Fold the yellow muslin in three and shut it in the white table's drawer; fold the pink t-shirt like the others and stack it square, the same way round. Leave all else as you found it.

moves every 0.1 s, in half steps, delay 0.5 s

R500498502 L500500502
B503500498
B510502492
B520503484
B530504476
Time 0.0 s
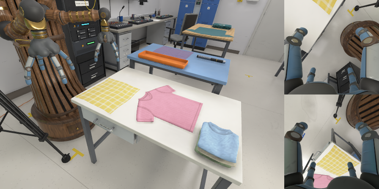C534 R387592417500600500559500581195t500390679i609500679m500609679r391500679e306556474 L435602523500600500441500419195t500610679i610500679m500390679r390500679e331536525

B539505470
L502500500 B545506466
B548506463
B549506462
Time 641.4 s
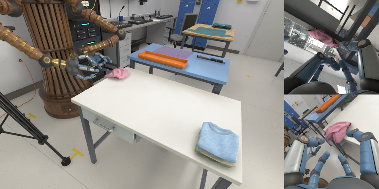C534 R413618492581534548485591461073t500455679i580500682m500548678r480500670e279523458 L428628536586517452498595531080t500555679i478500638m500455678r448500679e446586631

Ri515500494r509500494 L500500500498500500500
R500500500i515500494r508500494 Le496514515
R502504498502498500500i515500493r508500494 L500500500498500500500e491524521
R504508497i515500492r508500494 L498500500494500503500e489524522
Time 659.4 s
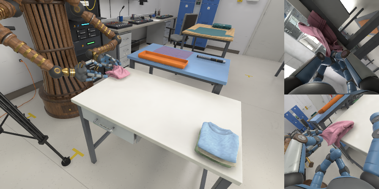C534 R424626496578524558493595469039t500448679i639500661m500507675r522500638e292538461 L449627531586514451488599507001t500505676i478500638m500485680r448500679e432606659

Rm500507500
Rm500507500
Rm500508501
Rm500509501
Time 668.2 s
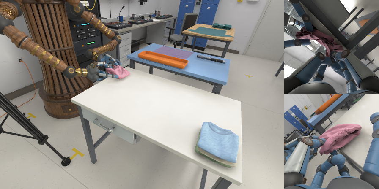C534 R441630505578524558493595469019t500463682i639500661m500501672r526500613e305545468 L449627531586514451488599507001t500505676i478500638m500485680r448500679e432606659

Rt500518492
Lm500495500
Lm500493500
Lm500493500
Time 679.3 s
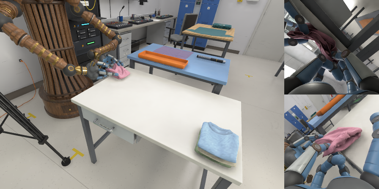C534 R441625504578525558493595469001t500486681i639500661m500506675r526500613e305542468 L454626528587514452488599507002t500504675i474500613m499483681r448500679e433605658

R511468492 L509468493502496502500
R513468490500498500500 L511468490502496500500
R515470490 L515470488502496500500
R518468487500498500500 L518470485502496502500e513484478
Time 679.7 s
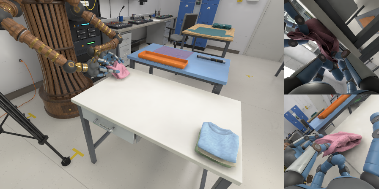C534 R443619503577525559493595469001t500486681i639500661m500506675r526500613e306537468 L456619527587516454487599509002t500504675i474500613m499483681r448500679e435603655

R520468485498498502500 L520468483502498502500m501514492
R522468487 L520466485504498499500
R522468485 L520468485504496499500
R522468483500498500500 L520468483502496502500
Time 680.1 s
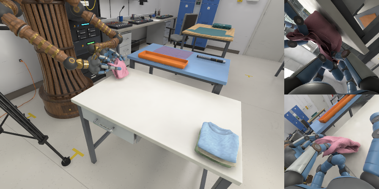C534 R446612501576526560493595469001t500486681i639500661m500507675r526500613e309532470 L459613525588517456486598510002t500504675i474500613m499483681r448500679e436602652

R522468483 L522468483502496502500m500514493
R520468485500502502500 L524468483504498501500e515478476
R520470485 L524468481504500501500e518474481
R520468483500504500500e511508509 L526468480504502501500e516474484
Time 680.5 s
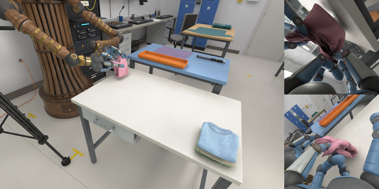C534 R452606498575527560492594468001t500486681i639500661m500507675r526500613e313528473 L464606521589520459484598513002t500504675i474500613m500483681r448500679e439599648

R522468485500506500500e506512503 L528470480504504501500e515476488
R520472483500506502500e509506505 L526470480e513476490
R518472485498506502500 L524472481502504502500
R515476488498506500500 L522474483504506501500
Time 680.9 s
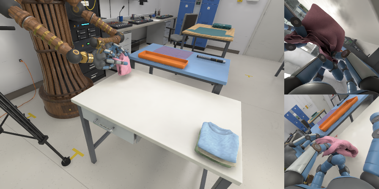C534 R457599494575528561490594468001t500486681i639500661m500507675r526500613e317525476 L470600518590522461482597515002t500505675i474500613m500483681r448500679e441595643

R513480488500506500500 L518480487
R507486491 L511486490502504500500
R501492496500504500500 L505490493
R500496498 L502494498
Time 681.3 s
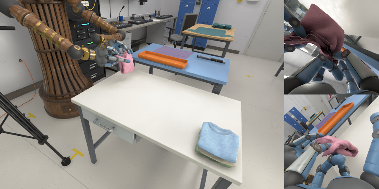C534 R462593490576529558488594469001t500486681i639500661m500507675r526500613e319525477 L476594513588524460481597518002t500505675i474500613m499483681r448500679e445589640

R498496500
hold
hold
hold
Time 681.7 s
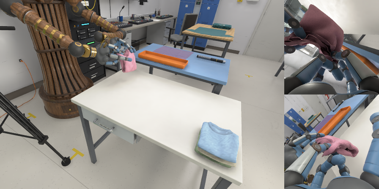C534 R465590488578530555486594469001t500486681i639500661m500507675r526500613e320523478 L480590510587526458481596520002t500505675i474500613m499483681r448500679e446586639

hold
hold
L496496501
hold
hold
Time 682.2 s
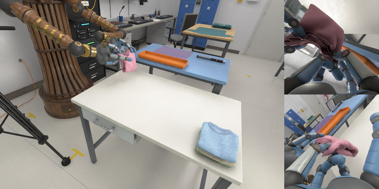C534 R466589488578530554486594469001t500486681i639500661m500507675r526500613e320522478 L480590510587526458481596520002t500505675i474500613m499483681r448500679e446585639

hold
R498496500 L502496498500502500500
R500494498500504500500 L505494495502504500500
R503490495500508500500 L511490492502506500500
R505486493500510500500 L515486488502508500500e511480505
R509482493500514500500 L522482483502512502500
R513480490500516502500 L527480478504516501500
R515478490500518502500 L531478476504518501500
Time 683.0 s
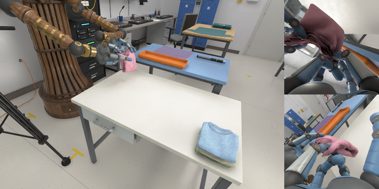C534 R466589488579530554486594469001t500486681i639500661m500507675r526500613e320522478 L481590509586526457482596521002t500505675i474500613m499483681r448500679e447585639

R515478490500520502500 L533478475504518501500e514464512
R516478488500522502500 L535478473504520499500e514462510
R516478488500522500500 L534478471504520499500e513460508
R517480490500522500500 L532478471506520501500
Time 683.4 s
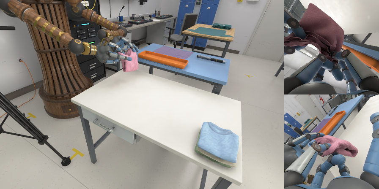C534 R468587486583530547482594471001t500486681i639500661m500507675r526500613e318520478 L485587506583527451483595524002t500505675i474500613m499483681r448500679e449581641

R518480487500524502500 L532478469506522499500
R521480489500522502500 L532480469504522499500
R521480491500522500500 L534482469504520499500
R521482491500522500500 L534482467506520499500e513448488
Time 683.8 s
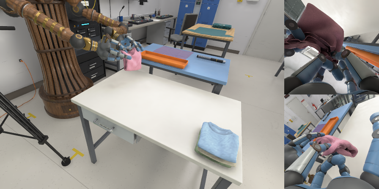C534 R473582482589532534476594474001t500487681i639500661m500507675r526500613e317515477 L493583499576529442486595530002t500505675i474500613m499483681r448500679e451574643

R519484489500522502500 L532482467506522499500e512444486
R521484489500522502500 L530482470504522499500m502514492e510448483
R523484489500522500500 L530484470504520499500e507446481
R523488489500522500500 L530484468504520497500e506442473
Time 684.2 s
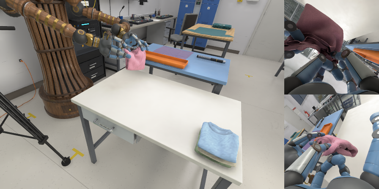C534 R478578479593533518471593479001t500487681i639500661m500507675r526500613e316515477 L501579492566532432491593535002t500505675i474500613m498483681r448500679e454565644

R520488487502524500500 L530486466506520497500
R523486489502524500500 L530488466506520497500
R525486489500522500500 L528486466504520497500
R523488491500520500500e538520529 L524486468504518499500e498456470
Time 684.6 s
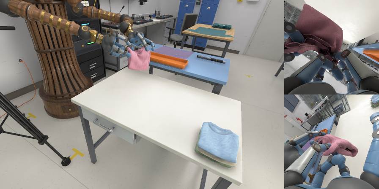C534 R484575476594534503467593485001t500487681i639500661m501507675r526500613e316521476 L508576484555535424497592540002t500505675i474500613m498483681r448500679e457554642

R519488491500520498500e536514529 L520490471504518499500e484388429
R517490494500516498500e534514528 L512500472504516497500e472350411
R512490496502512500500 L511492478504512497500
R507494495502510500500 L515484490504506497500e453382406
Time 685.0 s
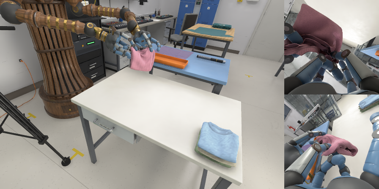C534 R489573473593536488463593492001t500487680i639500661m501507676r526500613e319533477 L515574476544536418505590543002t500505675i474500613m498484680r448500679e458540636

R508492499500508500500 L516480496502504498500e454418417
R510494499498508500500 L509490495502506498500e459448419
R512494496500510500500 L506492487502508498500e466476426
R515494492500514500500 L513488476504510497500e476508431
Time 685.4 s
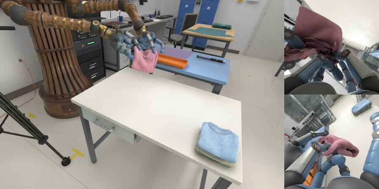C534 R494572470590536476462593497001t500487680i639500661m501507676r526500613e325535482 L519574469534538414511589544002t500505675i474500613m498484680r448500679e455520624

R521490491500518500500 L518490469506514497500e489542435
R525490491502520500500 L518496469506516497500e496564444
R523492491502518500500 L519496473503514495500e497572448
R517494492500516500500 L515494478501512496500e496576454
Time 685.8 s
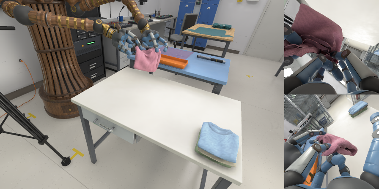C534 R497571469588536471462592500001t500487680i639500661m501507676r526500613e329535485 L523571467530538412515589543002t500505675i474500613m498484680r448500679e447501608

R511492492500514500500 L510496483500510498500e494576456
R507492495500510498500 L507498489500506498500e493564461
R502494500 L501496494e496550474
R498498500498502500500 L498496498e498536482
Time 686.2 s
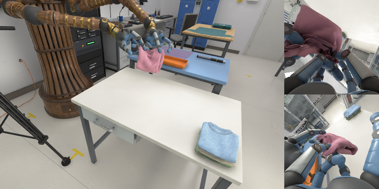C534 R502570466584537460462592506001t500487680i639500661m501508676r526500613e337535493 L527570460521540411522587544002t500505675i474500613m498484680r448500679e444506597

R496496501498502500500 Le498526484
hold
hold
L494498503500500500500
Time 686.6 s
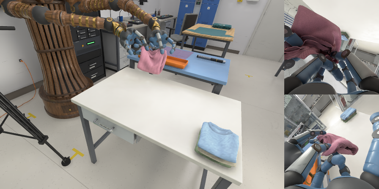C534 R506569464580537454463592510001t500487680i639500661m501508676r526500613e344536502 L530570456515541410526586543002t500505676i474500613m498484680r448500679e443517589

hold
L494496503
hold
hold
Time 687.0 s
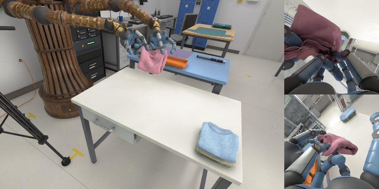C534 R506569464580537452463592510001t500487680i639500661m501508676r526500613e345536503 L530569456515541410526586543002t500505676i474500613m498484680r448500679e443519589

R492498501
hold
hold
R496496503
hold
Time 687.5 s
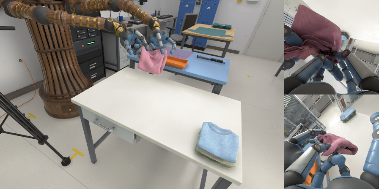C534 R506569464580537452463592510001t500487680i639500661m501508676r526500613e345536503 L530570456515541410526586543002t500505676i474500613m498484680r448500679e443519589

hold
hold
hold
hold
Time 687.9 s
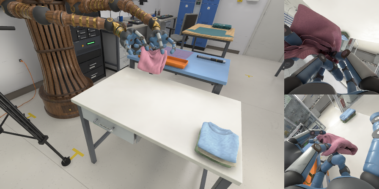C534 R505569464580537452463592510001t500487680i639500661m501508676r526500613e344536503 L530569456515541410526586543002t500505676i474500613m498484680r448500679e443519589

hold
B501500500
B503500500
B506501499
B510501498
B513501498
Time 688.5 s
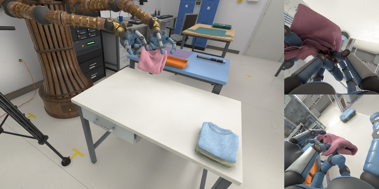C534 R506569464580537452463592510001t500487680i639500661m501508676r526500613e344536503 L530570456515541410526586543002t500505676i474500613m498484680r448500679e443519589

B515502499
B518503498
B521503497
B523502497
